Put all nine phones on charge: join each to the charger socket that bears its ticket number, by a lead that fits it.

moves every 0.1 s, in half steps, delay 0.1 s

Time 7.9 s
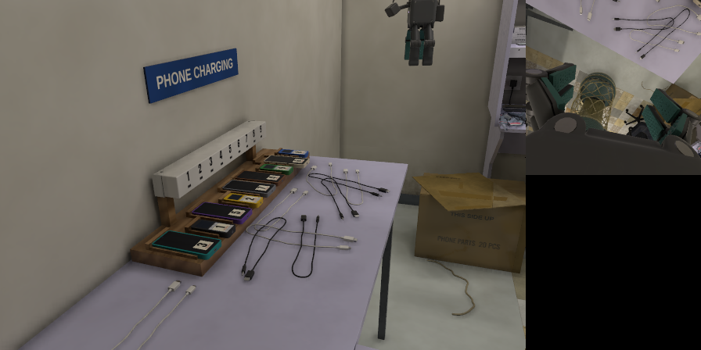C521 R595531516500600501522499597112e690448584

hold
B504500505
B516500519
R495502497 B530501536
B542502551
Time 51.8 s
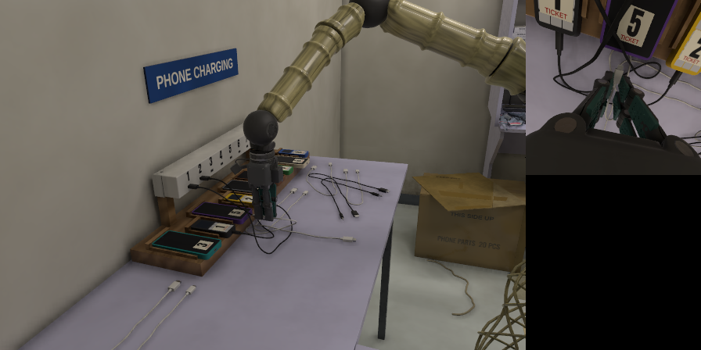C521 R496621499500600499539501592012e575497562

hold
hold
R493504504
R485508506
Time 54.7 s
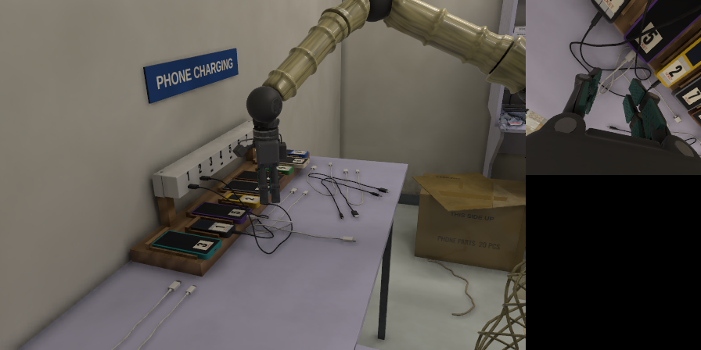C521 R501606498500600500479500598048e580494571

R545508489500424500500e507514529
R542510487499424498500e504518528
R541510490499424498500e502520527
R540510488500424500500e503518524
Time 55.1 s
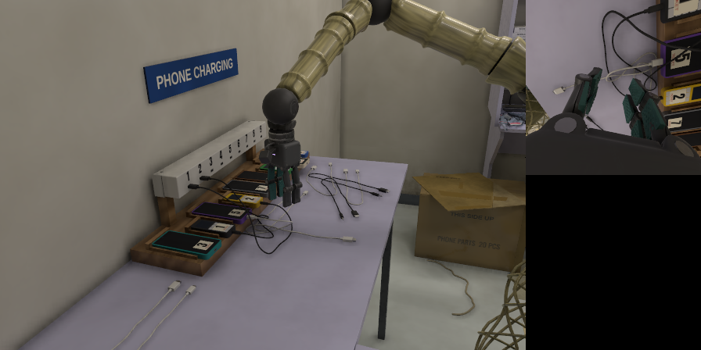C521 R510608496500600500429500570048e581497577

R540510488500424500500e502516522
R538510489500424500500e502516520
R538510489500424500500e502518520
R539512490500424500500e502520520
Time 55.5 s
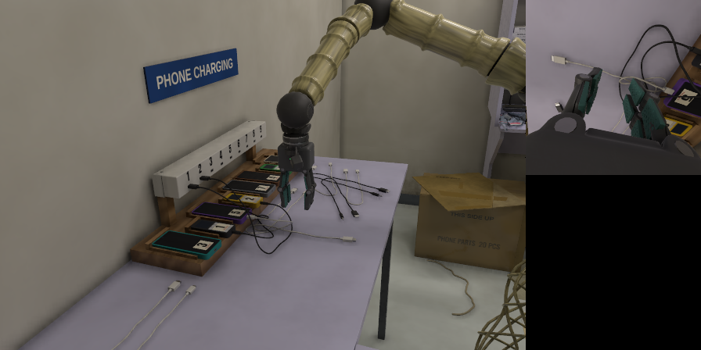C521 R519610493500600500402500520048e582501582

R541512490499422498500e501518518
R540510488499422498500e501518516
R542512487500424500500e503514516
R542512487498424501500e502514514
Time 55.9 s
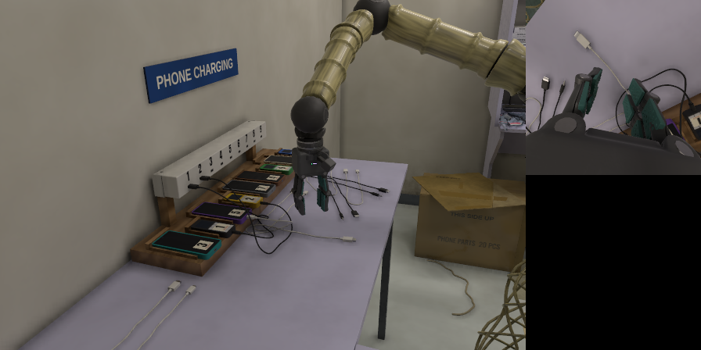C521 R528613491500600500407500463048e582504585

R544516487500424500500e500516513
R548520486500424500500e498516509
R552528485500424500500e496520507
R552532486499430498500e493522506
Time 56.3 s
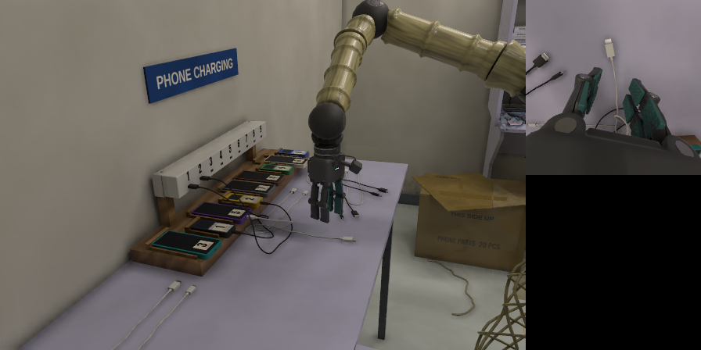C521 R538618488499600500443500418048e582508587

R541534490499454498500e492518500
R525530493500480500500e493514498
R513518496e498506499
hold
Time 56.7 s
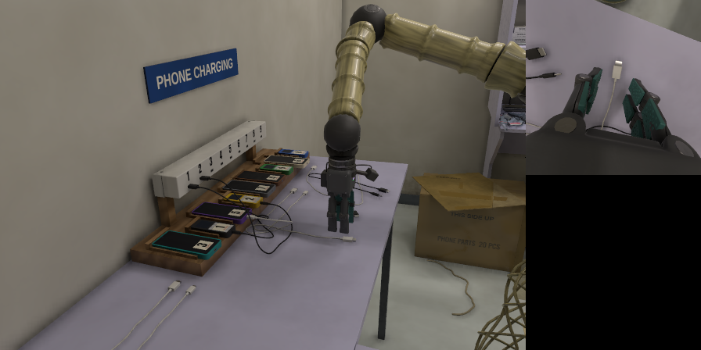C521 R544624486500600500462500408048e580511587

hold
hold
R497512497500492500476
R494524495500484500500
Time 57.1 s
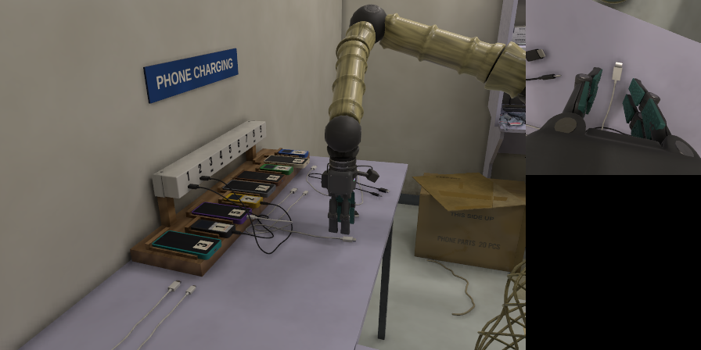C521 R544625486500600500464500407046e580511586

R493532496500484500500
R493532498500486500500
R498526499
R501518498e494516502
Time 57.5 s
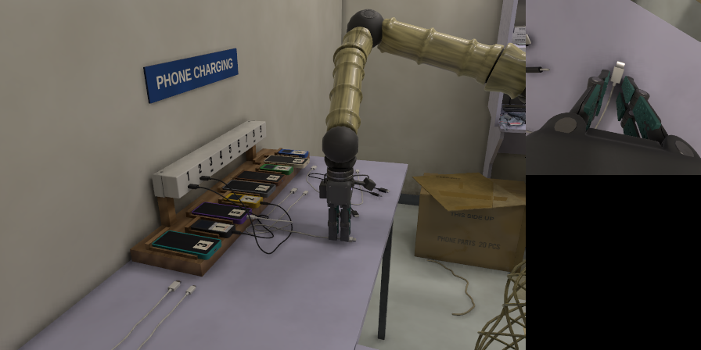C521 R543631486500600500473500404024e578514584

Re497512505
R500502500
hold
R500500500500498500490
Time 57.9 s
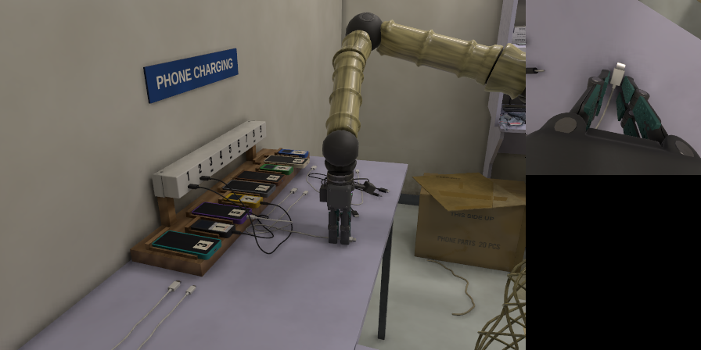C521 R543632485500600500473500404024e577516585

R500500500500498500476
hold
hold
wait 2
R502478499
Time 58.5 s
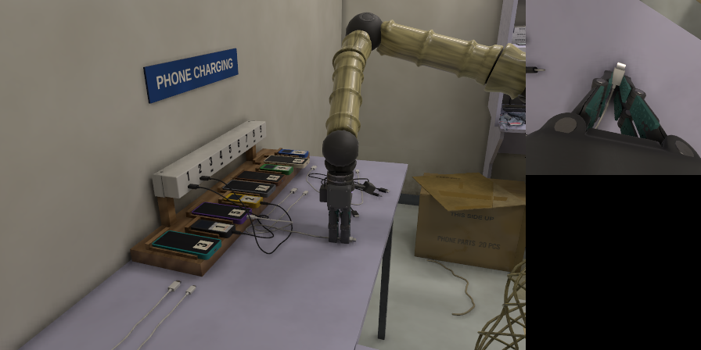C521 R543632486500600500474500403015e577516585

R499452502500506500500
R491426511500528500500
R482414524499550498500e534460530
R470424540499566498500e536468537
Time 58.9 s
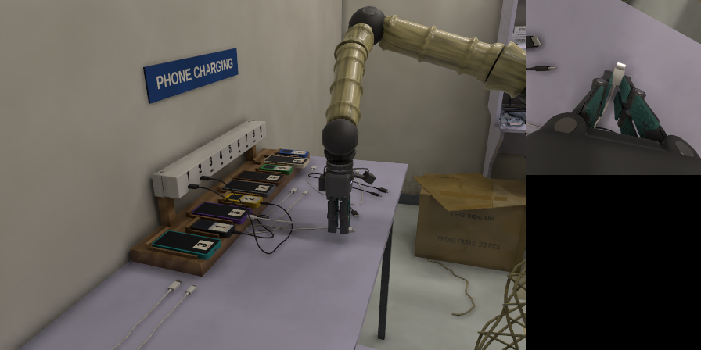C521 R541621487500600500461500408015e583508589

R462444553502574499500e533474534
R459462558502576499500e529478529
R460472556502574499500e526484524
R460476554502574499500e523486520
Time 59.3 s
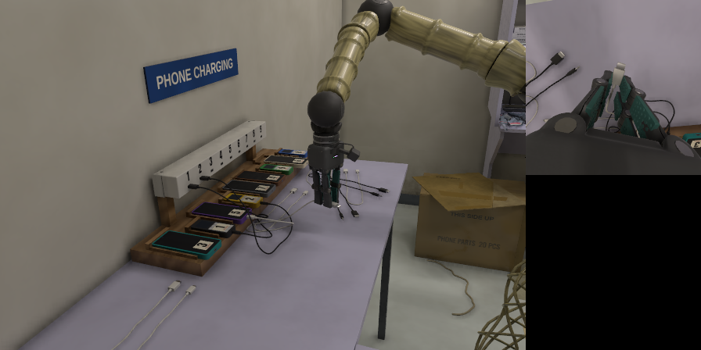C521 R534609499500600500418500442015e589504596

R462482553502576499500e520486517
R461482551500576500500e519486515
R465484550500576500500e519484513
R464482548502576499500e515486510
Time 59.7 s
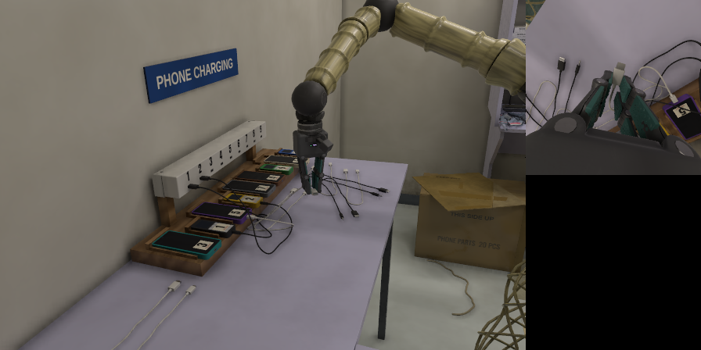C521 R525605511501600499400500496015e594501599

R466482548502574499500e512486507
R464482548502574499500e512486507
R464482548502576501500e512486505
R464484548502576499500e511486501
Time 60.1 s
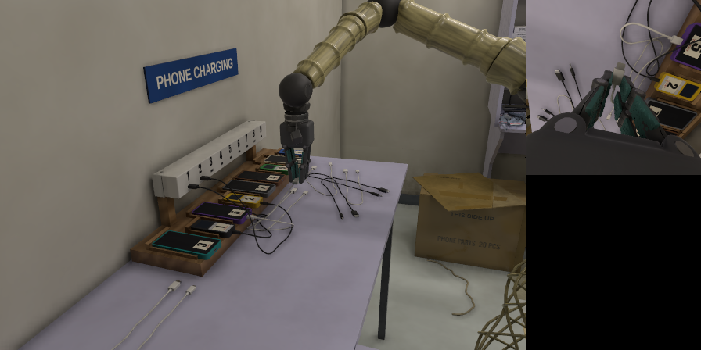C521 R518601521500600499414501550015e597498601

R464482548502576499500e511484501
R463480551502576499500e508484500
R461482551502574499500e508486498
R458484554502574499500e505488494
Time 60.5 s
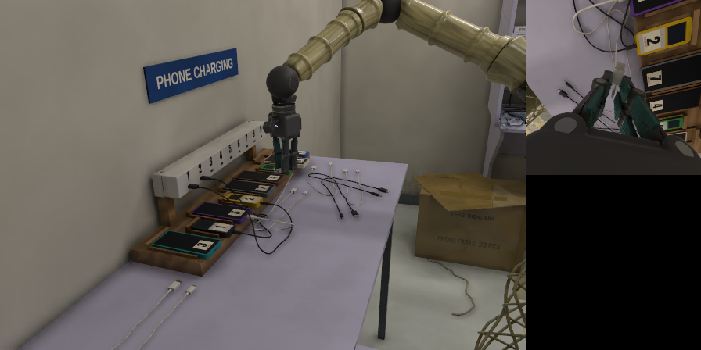C521 R510598533501600499455501589015e598495601

R451484554502576499500e499488490
R441488555502576501500e489494484
R432494554502572501500
R425504549500562500500
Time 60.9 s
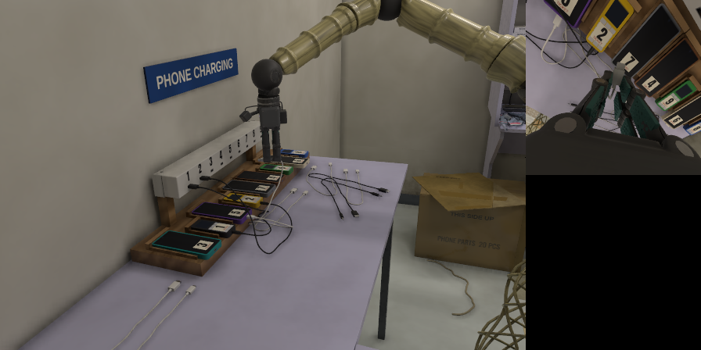C521 R498595545501600500510500599015e596494598

R425508541501550502500
R442510528501528502500
R463504515
R485502506
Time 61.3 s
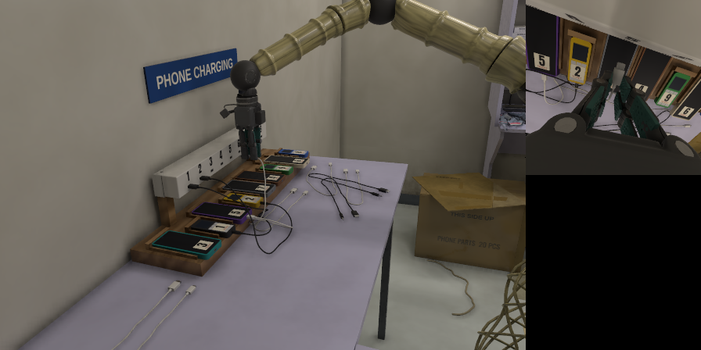C521 R484596553501600499539501592015e590498592

hold
R501500498
hold
R499500498
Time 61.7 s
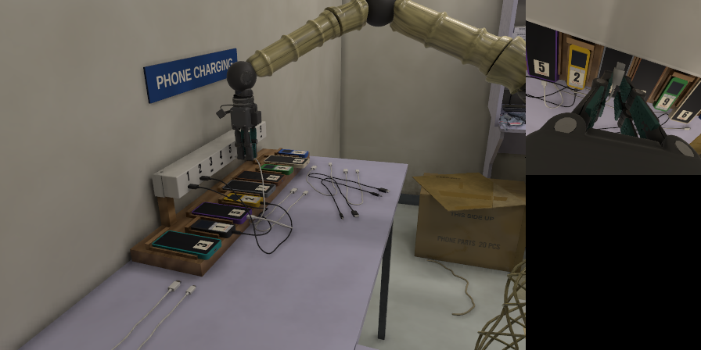C521 R483597554500600499539501592015e590498592

R492504502e494510500
R485506505502500499500e491514497
R485506505
R488504503
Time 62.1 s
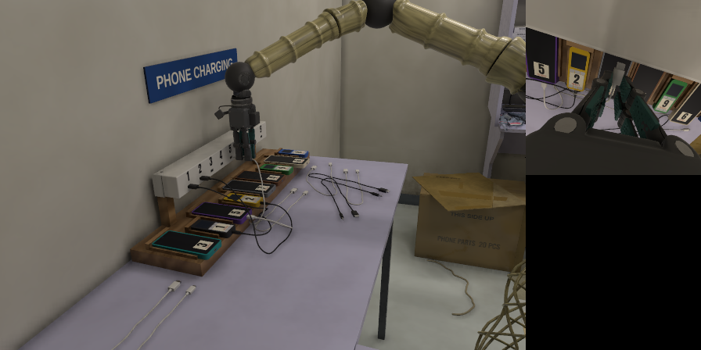C521 R481598554500600500539500592015e588500591

R490500503
R490498503
R488498503
R487498506501500502500
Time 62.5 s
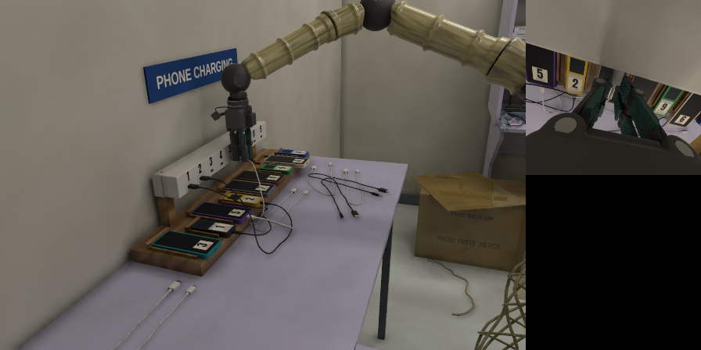C521 R479598555501600500539500592015e586501590

R483498507
R479498508
hold
hold
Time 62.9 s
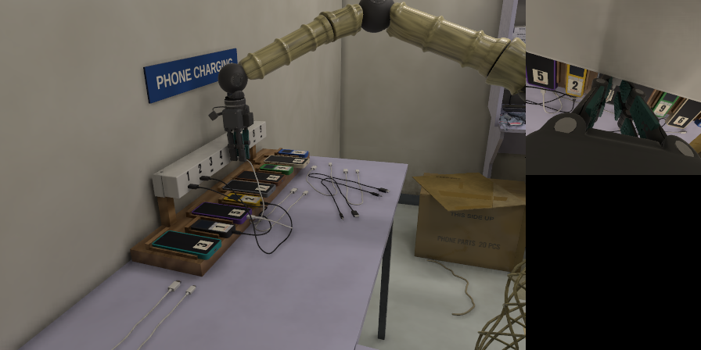C521 R477598556502600500539500592015e585502589

R494500502
R498500501501500504512
R500500500
hold
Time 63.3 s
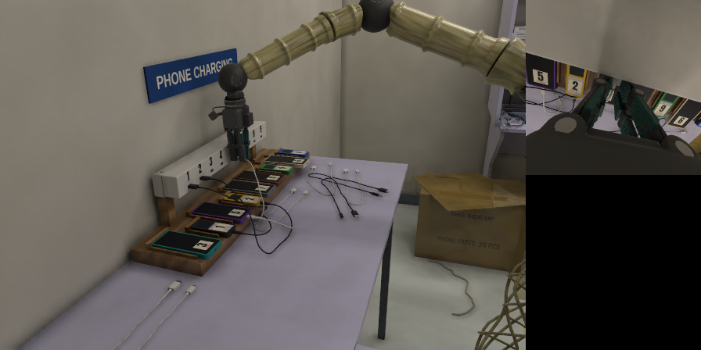C521 R477598556501600500539500592026e586502589

hold
R503492497
R507476496
R517456493500504500521
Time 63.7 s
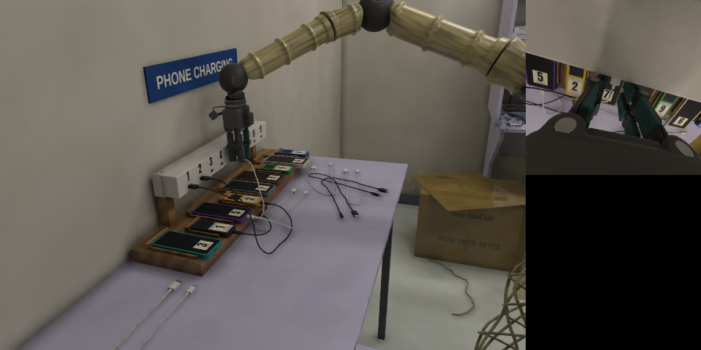C521 R477597556500600500539500592027e587500589

R546454480500522500500e534460517
R576464469500544500500e549446523
R586486474500562500500e550444521
R582506488500572500500e544452516
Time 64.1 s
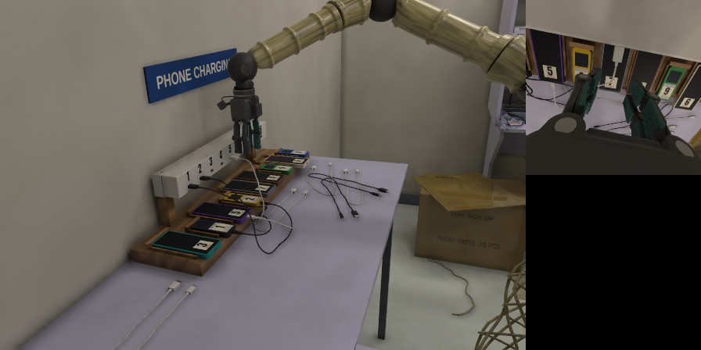C521 R489589551500600500559500581048e596489593

R570524504499576498500e537462512
R561532515499578498500e531468507
R555536523499578498500e526474505
R552540528499576498500e521476502
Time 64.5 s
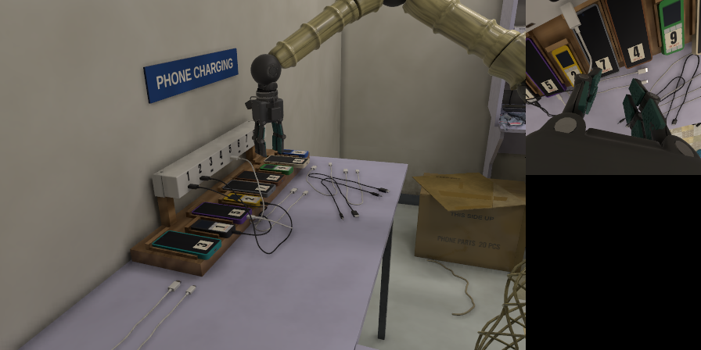C521 R503595553499600500593501536048e603482595

R549544531499576498500e516478497
R545552531501574498500e510480491
R539564526501570498500e495490485
R531570520500560500500e486498481
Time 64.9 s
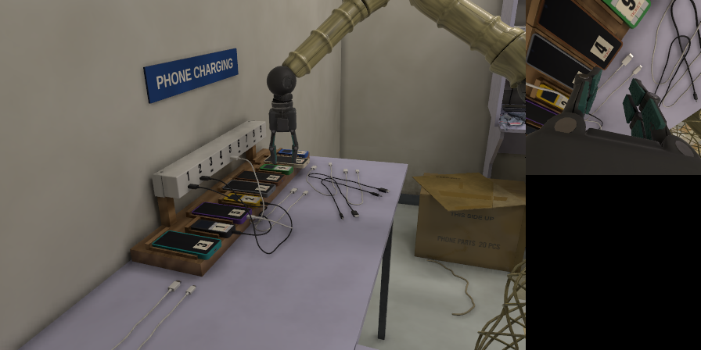C521 R514606559500600500598500481048e605478593

R518560511500538500500e483506484
R507542504502516499500e483512491
R502520499e489508497
R499504498500500500500e498502499
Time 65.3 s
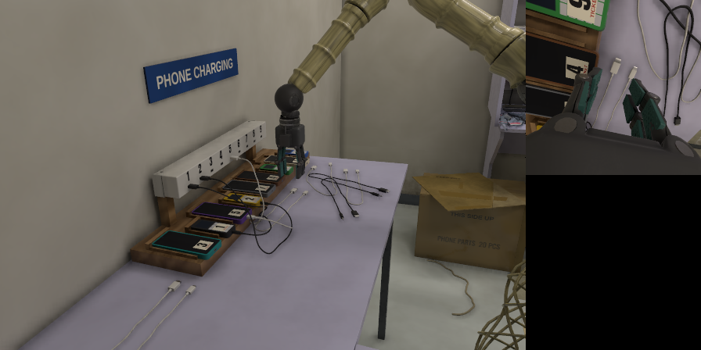C521 R517617562500600500591500458048e602480591

R502498499
hold
R499500498500500500476
R499512498
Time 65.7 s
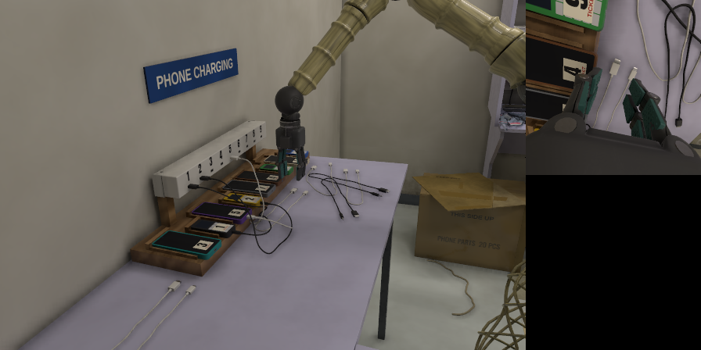C521 R517617562500600500591500458048e602480591

R500526500500498500500
R502540499
R502548499500496500500e479524498
R499546498e479526500
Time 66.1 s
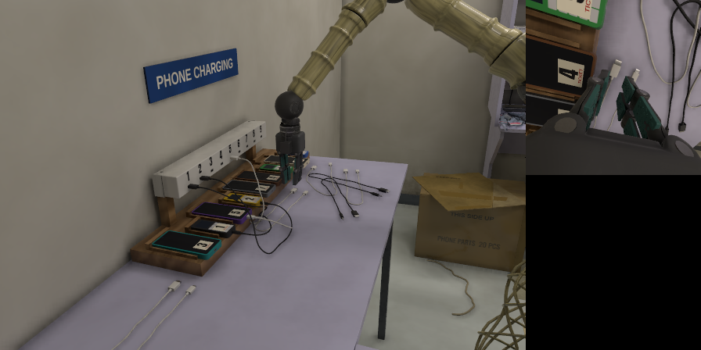C521 R517624562500600500591500459024e598484590

R500540500e483522499
R502528499e487516498
R502516499e493508498
R501506498e498502499
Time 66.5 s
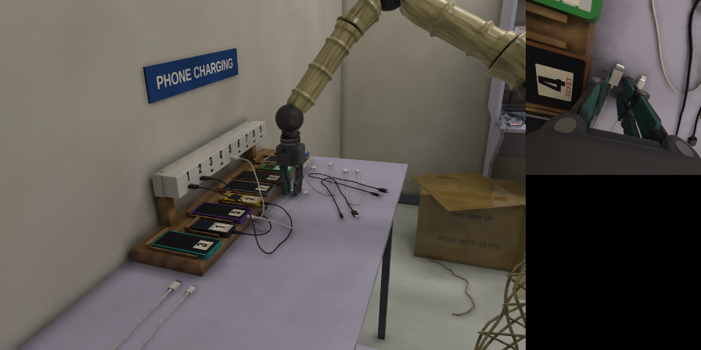C521 R517632562500600500592499460024e595487590

Re500500500
hold
R500502500500500500476
hold
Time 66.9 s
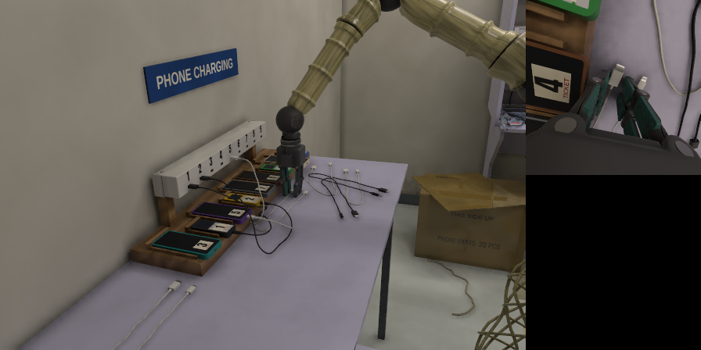C521 R517632562500600500592500460024e595487589

hold
hold
hold
hold
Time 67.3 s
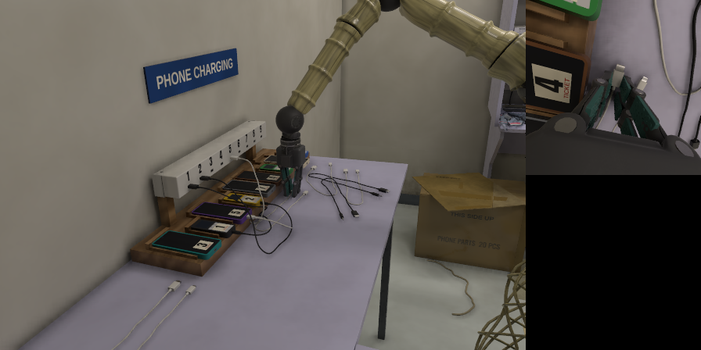C521 R517632562500600500592500460015e595487589

R502478499
R501452498500496500500e524478510
R495420489500476500500e535472521
R486402481500452500500e537476527
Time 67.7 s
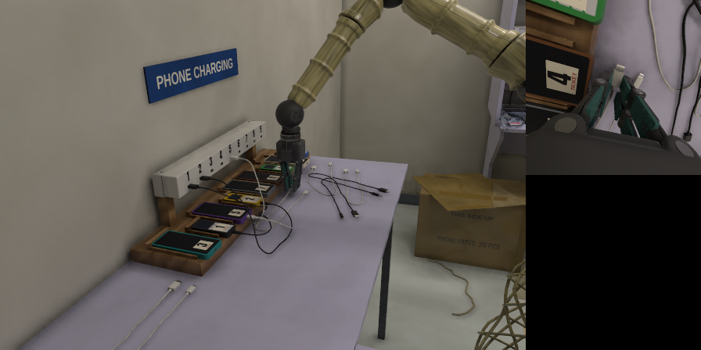C521 R517623561500600500594500467015e599483592

R474404468500434500500e527486519
R466420456500426500500e507502510
R458438444500422500500e489514499
R453452439500420500500e476520490
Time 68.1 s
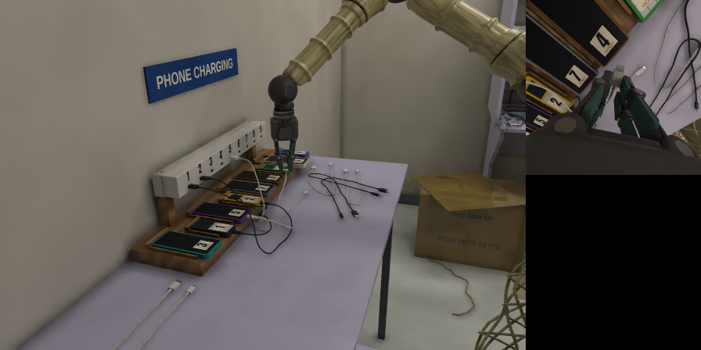C521 R510605552500600500598500520015e602483594

R451460440500422500500e468524484
R446462439500422500500e465526479
R433468445500422500500e458532473
R420476455498424501500e450540467
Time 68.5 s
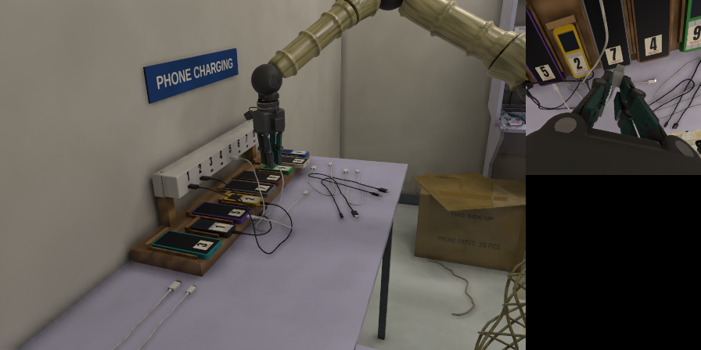C521 R497597540500600501570499571015e594488589

R411490481498436501500e449548469
R409502504499450502500e452552471
R429508515501470502500e464542477
R456508515
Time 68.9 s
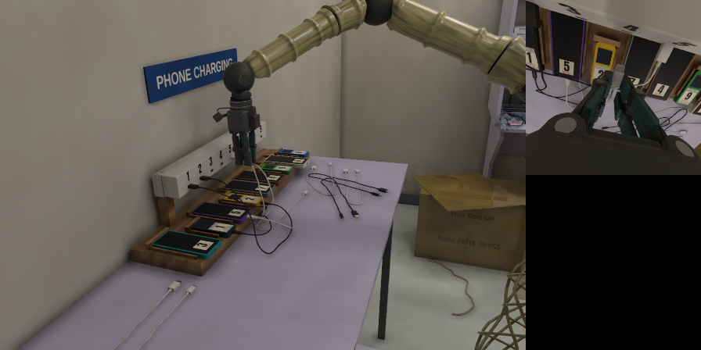C521 R479596539501600500539500592015e584499583

R479502508
hold
hold
hold
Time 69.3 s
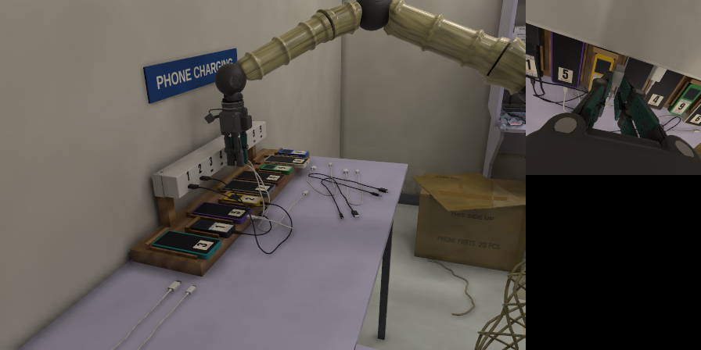C521 R476596540500600500539500592015e582500582

hold
hold
R494504502
R485510506
R483508507
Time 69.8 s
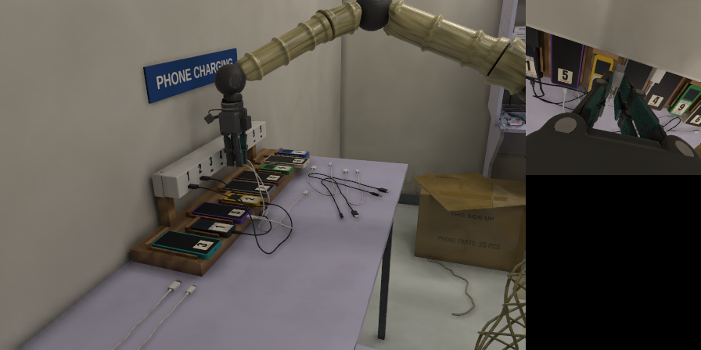C521 R475597540500600500539500592015e581501581

R488504503
R490498503499500502500
R490498503
R489498505
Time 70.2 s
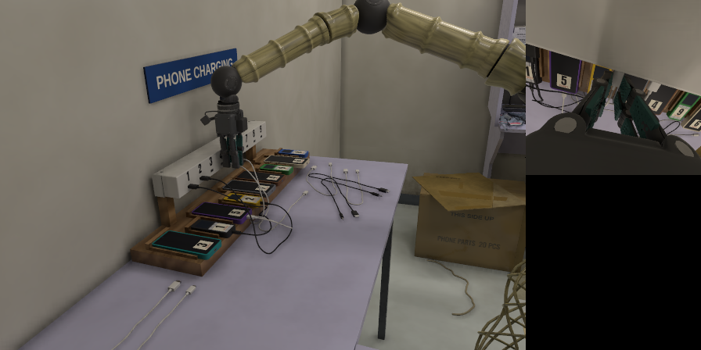C521 R473598541500600500539500592015e580503581

R487500506
R483500507
R481500508
hold
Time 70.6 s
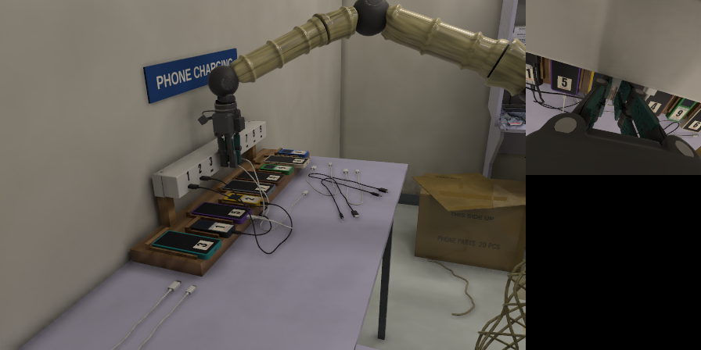C521 R471598542501600499539500592015e579504579

R489500505
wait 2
R494500502
R500500500501500502512
hold
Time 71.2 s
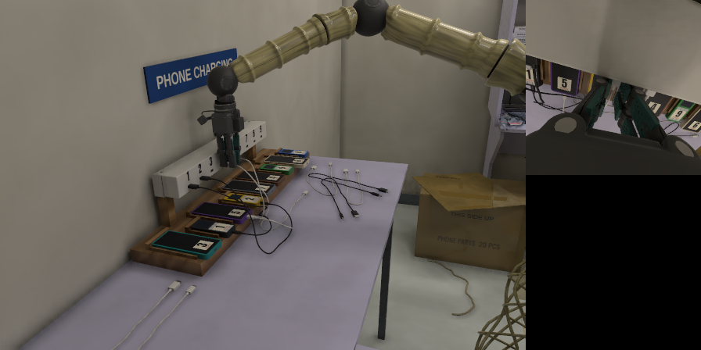C521 R471598542501600499539501592015e579504579

R500500500502500501500
hold
R503496497
R507478496
